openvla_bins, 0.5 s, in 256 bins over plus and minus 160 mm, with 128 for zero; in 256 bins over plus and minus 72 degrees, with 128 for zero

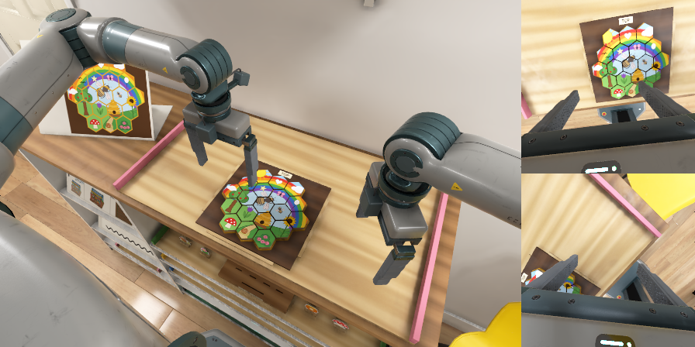R 213 134 573, 4 65 76, 1 76 -65, 128. L -78 -10 694, 5 65 76, 87 34 -35, 128. Base. Camera 674, -4 -65 -76

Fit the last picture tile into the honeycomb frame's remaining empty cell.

128 128 128 128 128 128 255 127 128 128 128 128 128 255 128 128 128
